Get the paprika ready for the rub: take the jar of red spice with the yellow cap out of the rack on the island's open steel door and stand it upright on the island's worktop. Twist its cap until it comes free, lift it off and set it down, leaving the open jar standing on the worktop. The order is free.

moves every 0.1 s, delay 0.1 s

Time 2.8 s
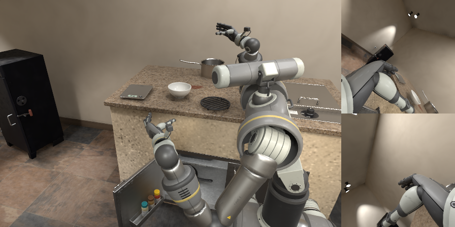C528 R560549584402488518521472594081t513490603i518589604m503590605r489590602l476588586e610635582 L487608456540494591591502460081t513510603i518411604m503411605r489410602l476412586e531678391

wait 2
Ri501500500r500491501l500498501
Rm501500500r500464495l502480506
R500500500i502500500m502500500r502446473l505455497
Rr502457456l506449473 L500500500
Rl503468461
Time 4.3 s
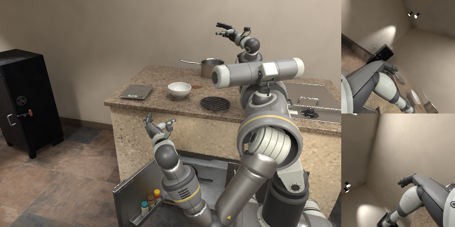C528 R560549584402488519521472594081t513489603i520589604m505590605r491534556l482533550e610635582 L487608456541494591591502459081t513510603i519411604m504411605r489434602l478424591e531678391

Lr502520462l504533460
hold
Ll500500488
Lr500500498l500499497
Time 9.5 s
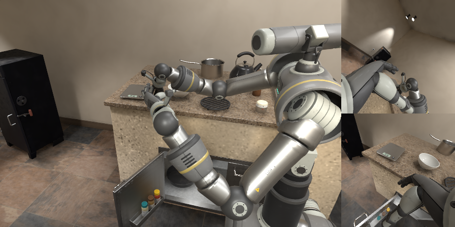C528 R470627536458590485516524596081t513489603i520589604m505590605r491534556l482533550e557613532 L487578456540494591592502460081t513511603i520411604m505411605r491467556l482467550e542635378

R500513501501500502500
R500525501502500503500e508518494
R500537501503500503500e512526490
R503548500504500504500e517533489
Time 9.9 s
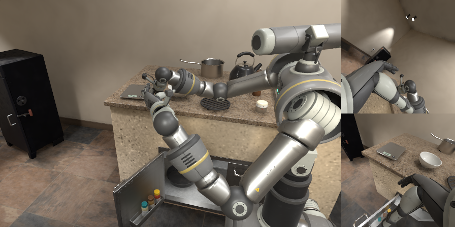C528 R470635537456589486516523596081t513489603i520589604m505590605r491534556l482533550e561620530 L487578456540494591592502460081t513511603i520411604m505411605r491467556l482467550e542635378

R507555500505500505500e522538488
R512560500506500506500e528540485
R517563498507499506500e533540483
R522563496507497505500e537539482
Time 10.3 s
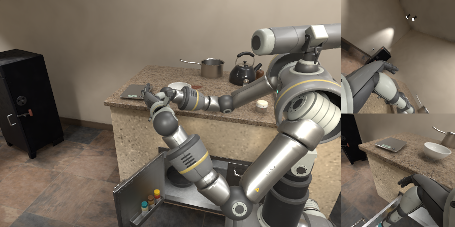C528 R474659537449586493514516598081t513489603i520589604m505590605r491534556l482533550e572636524 L487578456540494591592502460081t513511603i520411604m505411605r491467556l482467550e542635378

R526561496507497504500e539537481
R529557495507497504500e540532481
R530550494507496503500e539526482
R529541494506496502500e535520484
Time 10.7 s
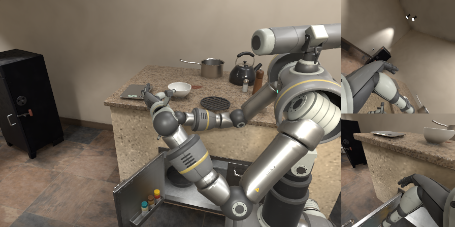C528 R485684535445583499508507599081t513489603i520589604m505590605r491534556l482533550e589650516 L487578456540494591592502460081t513511603i520411604m505411605r491467556l482467550e542635378

R526534494505496501500e530516487
R520525495503497501500e523511490
R513515496502498500500e514506493
hold
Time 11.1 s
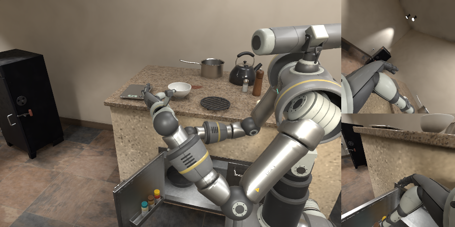C528 R495697533443582501503500600081t513489603i520589604m505590605r491534556l482533550e599655511 L487578456540494591592502460081t513511603i520411604m505411605r491467556l482467550e542635378

R501501500
hold
hold
R500500500
R500503500 L500503500
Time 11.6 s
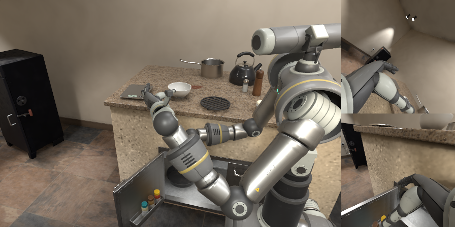C528 R496698532444583502503500600081t513489603i520589604m505590605r491534556l482533550e599655511 L487578456540494591592502460081t513511603i520411604m505411605r491467556l482467550e542635378

R501508500e501509491 L499508501499500499500e498505497
R501514499e502518486 L498514501e495512495
R501520499500500499500e502524486 L497519500e494518495
R500522500e500525487 L497522500e494522495
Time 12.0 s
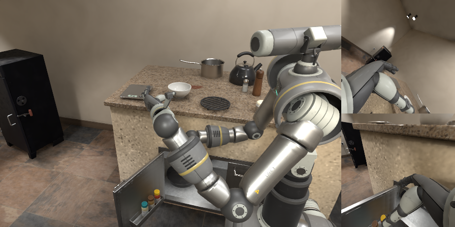C528 R496703532444583501502500600081t513489603i520589604m505590605r491534556l482533550e599661506 L486583457540494591592500460081t513511603i520411604m505411605r491467556l482467550e541640376

R501527499e500526486 L499526501500500499500e496525494
R501528500500500500500e500526487 L499527500e496526494
R500526500500500499500e499526489 L498526500e495525494
R501523500e499525491 L499522500e493524495
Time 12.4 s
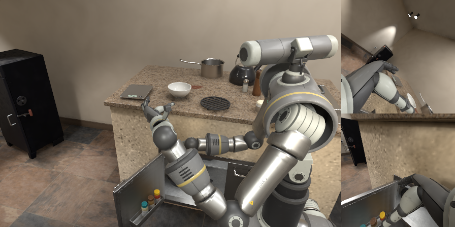C528 R497715532445583501503500600081t513489603i520589604m505590605r491534556l482533550e599673501 L485595457540494592592499460081t513511603i520411604m505411605r491467556l482467550e539651374

R500521500e500524491 L500521500e493523495
R501521500e500524491 L500521500500500500500e493523494
R500520499e500524492 L499521500e492523494
R500521500e499524492 L499521500e492523494
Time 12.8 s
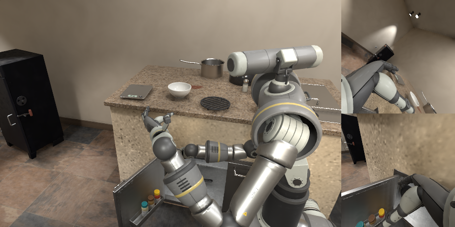C528 R497724532446584501502500600081t513489603i520589604m505590605r491534556l482533550e599683497 L485604457540494592592499460081t513511603i520411604m505411605r491467556l482467550e536661371

R500522500499500500500e499523490 L500521500e493523494
R501522499e499522490 L501521500e494523494
R500519500e499521491 L500520500500501499500e493521494
R500519500e498520490 L500520500e493521494
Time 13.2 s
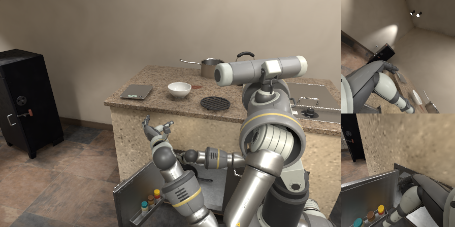C528 R497734532446584500502501600081t513489603i520589604m505590605r491534556l482533550e599693493 L485614457540494592592499460081t513511603i520411604m505411605r491467556l482467550e533671368

R500520500e498520490 L501520500500500500500e494521494
R500520500e498520490 L501519500e495521493
R499518500e497519489 L501518499e494519493
R499517500e497518489 L501517499e494519493
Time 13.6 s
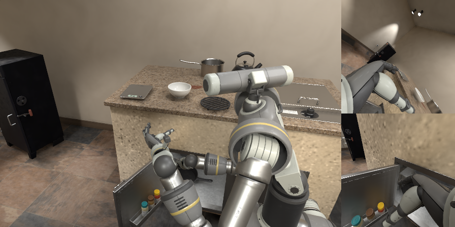C528 R497742532446584500502501600081t513489603i520589604m505590605r491534556l482533550e598701489 L485622457540494591592498460081t513511603i520411604m505411605r491467556l482467550e530680366

R499517500501500501500e497518489 L501518500501500501500e494518493
R499518501e496517487 L501519500e495518493
R499518501e495516485 L502518499e495518493
R498516500500500501500e494515484 L502515499500501501500e494514491
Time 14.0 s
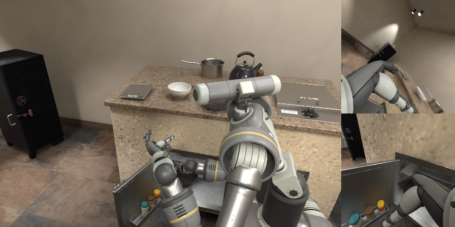C528 R497750532445584501502500600081t513489603i520589604m505590605r491534556l482533550e596709483 L486630457540494591592499460081t513511603i520411604m505411605r491467556l482467550e528687362

R497512500e493514484 L502513500e493505484
R497508501501501501500e493510484 L500511500e494501484
R498503501501500502500e493503484 L499507500e497501492
Re495498489
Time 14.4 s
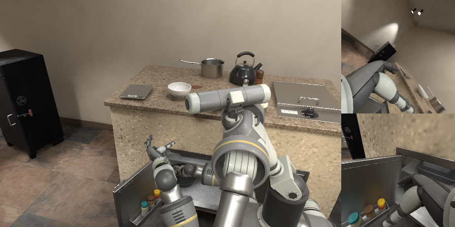C528 R496755532444583502503500600081t513489603i520589604m505590605r491534556l482533550e593713477 L486635457541494591591500459081t513511603i520411604m505411605r491467556l482467550e525689357

R500500500
hold
hold
R501501500
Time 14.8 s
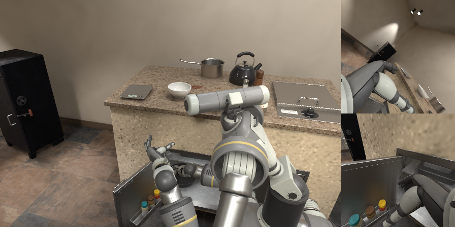C528 R495754532443582502502500600081t513489603i520589604m505590605r491534556l482533550e592712476 L486635457541494591591500459081t513511603i520411604m505411605r491467556l482467550e526689357

R501503500500501500500t500503501i500494501m500497500 L501509499t500497501i500506501m500503500
R500508501500502499500t500507501i500490501m500493500e499503505 L503523497499500501500t500493501i500508501m500507500
R499514502499502499500t500510501i500489501m500490500e500505512 L506538494497500501500t500490501m500510500
R499518504499503500500t500511500i500489500m500489500e500507516 L508550492496501501500t500494500i500505500m500505500
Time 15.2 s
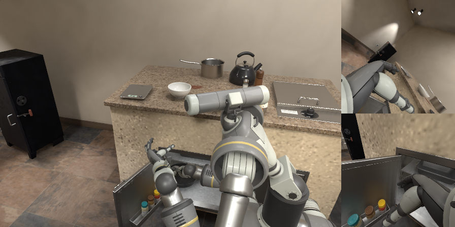C528 R495756533444583503504499600076t513494604i520581605m505585605r491534556l482533550e592713478 L487642456541495591591500459077t513506604i520418605m505415605r491467556l482467550e534693358

R499520504500504500500t500510500i500496500m500489500e499507518 L510556491496501502500t500495500i500504500m500505500
R498524504500504499500t500504500i500496500m500495500e498507519 L509559490496501502500t500496501r500500499
R497525505500504500500t500504500i500498500m500496500e495507520 L510559490496501502500t500484501i500508501m500509500r500500498l500500498
R498527505500504500500t500510500i500495500m500497500r500500499e494506520 L510559490496501502500t500499500i500501500m500502500r500499500l500501500
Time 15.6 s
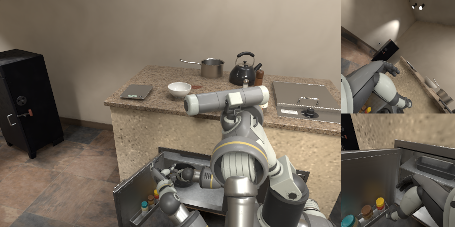C528 R494765535444583505510500600057t513504605i520573606m505574605r491534556l482533550e591716486 L491666451542501591591500458064t513499605i520423605m505422605r491467556l482467550e555701363

R497526506500504499500t500501500i500500499m500499500e492506521 L509559491496501502500t500493500i500504500m500503500r500499499l500500499
R496525506499504499500t500505500i500498500m500497500e490506521 L510559491496502502500t500507499i500497499m500497500r500500501l500500501
R495525506499504500500t500497500i500501500m500499500e489506522 L510559491495502502500
R494524507500503500500e487505522 L509558490495501502500
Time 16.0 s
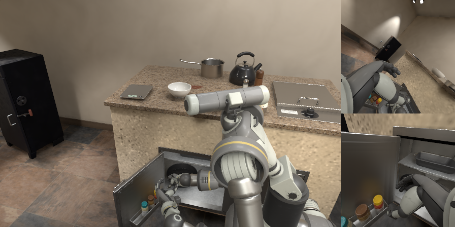C528 R493776537445583508516500599049t513509605i520571605m505571605r491534555l482533550e587719495 L495692447543507590590500456057t513495605i520425605m505424605r492466555l482467550e569703368

R493521506500502500500m500501500e486503522 L509558490496501502500
R492518505500502499500e486502521 L510558491496501502500
R493515505500502499500e487502518 L509554491496501502500
R495513504e489501514 L508547492496501501500
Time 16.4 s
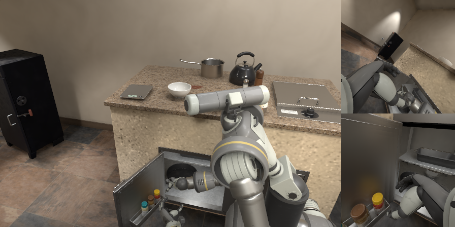C528 R490785540446583511519500598052t513507605i520571605m505571605r491534555l482533550e582720504 L499717443544514589589500455063t513498604i520423605m505423605r492467556l482467550e575705373

R496509503499501500500e492500508 L505533495497501501500
R498504502e496500504 L502515498
R500502500500500500500
hold
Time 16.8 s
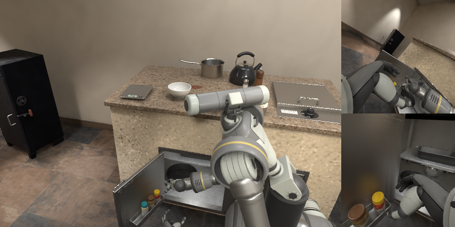C528 R489788541446583511521501598052t513507605i520571605m505572605r491534555l482533550e580720506 L501728441545517588589500455063t513498604i520423605m505423605r492467556l482467550e576706375

hold
R490506504e488500511 L500500500
R480512509e474498518
R476516512
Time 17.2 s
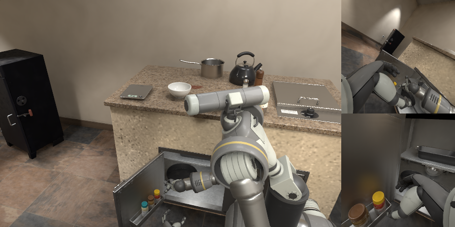C528 R486790542445583511520500598052t513507605i520571605m505572605r491534555l482533550e574720510 L501728441545517588589500454063t513498604i520423605m505423605r492467556l482467550e576706375

R477518510500500500500
R480519506
R485518504
R490514502
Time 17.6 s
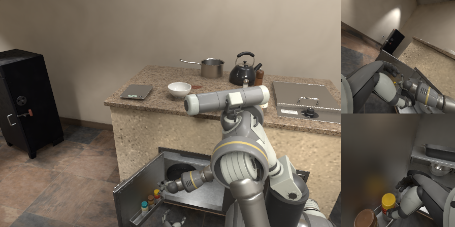C528 R477798546445583511520500598052t513507605i520571605m505572605r491534555l482533550e559717513 L501728441545517588589500454063t513498604i520423605m505423605r492467556l482467550e576706375

R493510502
R496506501
hold
hold
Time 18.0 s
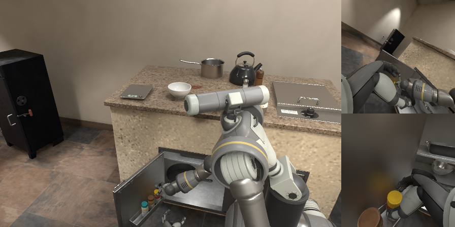C528 R474801547446583511520500598052t513507605i520571605m505572605r491534555l482533550e553715514 L501728441545517588589500454063t513498604i520423605m505423605r492467556l482467550e576706375

hold
Rt500502500i500498500m500498500
Rt500505500i500495500m500495500
hold
Rt500505500i500495500m500495500
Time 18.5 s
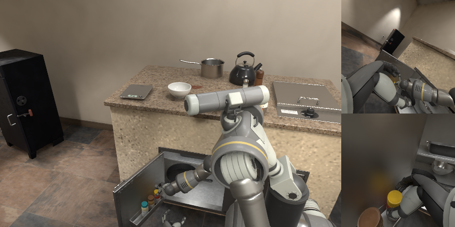C528 R474801547446583511520500598044t513511605i520568605m505568605r491534555l482533550e553715514 L501728441545517588589500454063t513498604i520423605m505423605r492467556l482467550e576706375

Rt500504500i500495500m500495500
Rt500504500i500495500m500495500
Rt500504500i500495500m500495500
Rt500501500i500499500m500495500
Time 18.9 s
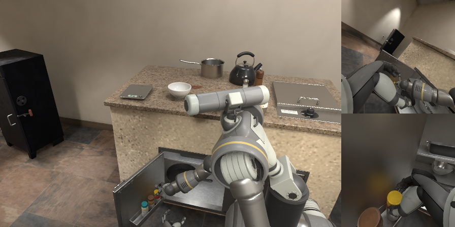C528 R474801547446583511520500598036t513514605i520563605m505562605r491534555l482533550e553715514 L501728441545517588589500454063t513498604i520423605m505423605r492467556l482467550e576706375

Rt500504499i500498499m500498499
Rt501513498i499494499m500495498r500500499l500500499
Rt501523495i499490498m500491497r500500497l500500498
Rt502525494i499488498m500489497
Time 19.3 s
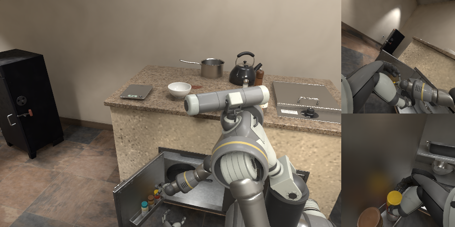C528 R474801547446583511520500598033t513516604i520562605m505561605r492534554l482533549e553715514 L501728441545517588589500454063t513498604i520423605m505423605r492467556l482467550e576706375

R500498500t502524493i499487497m500488496l501500498
R500488499t502524493i499486497r500500498l501501498
R501475499r500500498
R503463499501499500500r500500498l500500498
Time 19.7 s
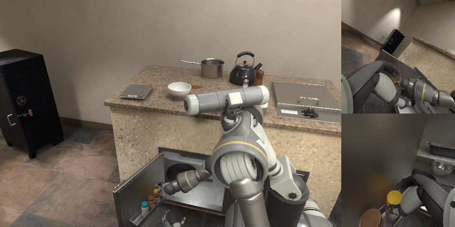C528 R474796546446583511520500598031t513517604i521562605m505561605r492534551l482534546e559717513 L501728441545517588589500454063t513498604i520423605m505423605r492467556l482467550e576706375

R504455497501498501500e537509503
R509455490500494501500r500500498l500500498e540507516
R514458481500489500500e541503528
R519463474500486500500e539499534
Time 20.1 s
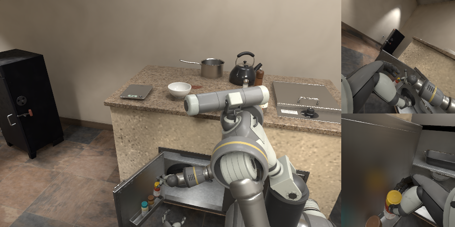C528 R478778542445583507512499599031t512517604i521561605m505561605r492533549l482534544e576719518 L501728441545517588589500454063t513498604i520423605m505423605r492467556l482467550e576706375

R521466471500485500500r500501499l500501499e536497528
R520471472500486500500e532496517
R516474477500488501500
R509484487500492501500
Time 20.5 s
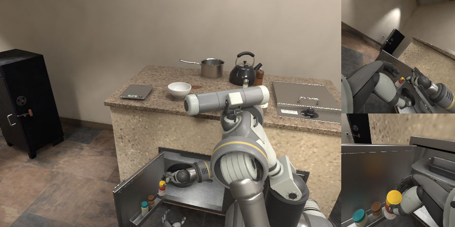C528 R486765530444583496491499600031t512517604i521561605m505561605r492534548l482535543e589718527 L501728441545517588589500454063t513498604i520423605m505423605r492467556l482467550e576706375

Rt503523493r500501499l500501499
hold
R500500500
hold
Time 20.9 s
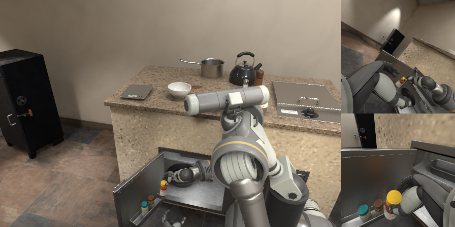C528 R487764529444583494488499599031t513517604i521561605m505561605r492535547l482536543e591718527 L501728441545517588589500454063t513498604i520423605m505423605r492467556l482467550e576706375

hold
hold
hold
hold
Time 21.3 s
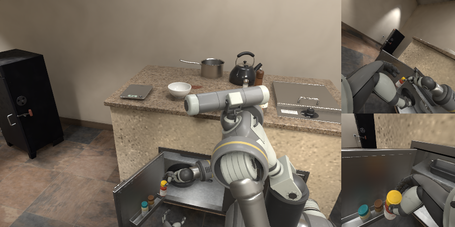C528 R487764529444583494488499599031t513517604i521561605m505561605r492535547l481536543e591718527 L501728441545517588589500454063t513498604i520423605m505423605r492467556l482467550e576706375

R499497500e500499495 L500498500
R498492500e502497487 L499493500e501496500
R498487501500500501500t504524494i497486497r499501499e504493482 L499488500500500501500e501493500
R498483501e504489482 L499485500e501489500
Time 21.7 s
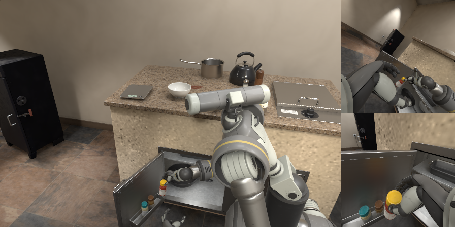C528 R486760529444583494488499599031t513517604i520561605m505560605r492535547l481536543e592716523 L500725441545517588589501455063t513498604i520423605m505423605r492467556l482467550e576704375

R499479501e503484482 L500481500500500501500e501486500
R499476500500500501500e503481482 L500477500e501483499
R500473500e503479482 L500474500500500501500e501482498
R500471500e502479483 L499473500e501482498
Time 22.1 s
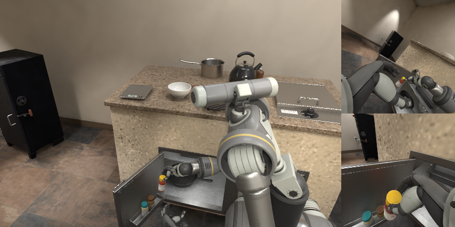C528 R485750529443582494488499599032t515516605i519561606m505560605r491536547l481536542e593709515 L500715441544518588589502455063t513498604i520423605m505423605r492467556l482467550e576697374

R500475500501501500500e501479487 L500476500e501482499
R500479500t501524493m500490497e500478489 L500479500e501483500
R499479500500500501500e500477490 L500479500e501482500
R500478500e501476491 L500478500501500500500e501482500
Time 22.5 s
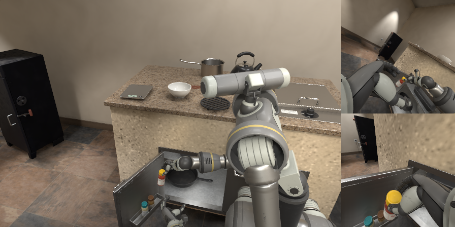C528 R485739530442581495489498599032t514517605i519561606m505560605r491536547l481536542e593699510 L500705442544518588589502455063t513498604i520423605m505423605r492467556l482467550e576690374

R501477500e501476491 L501478500e501481500
R501477500e500476491 L500478500e502481501
R500478500e500476492 L500479499e501481501
R500478500e500476492 L501479500e501481501
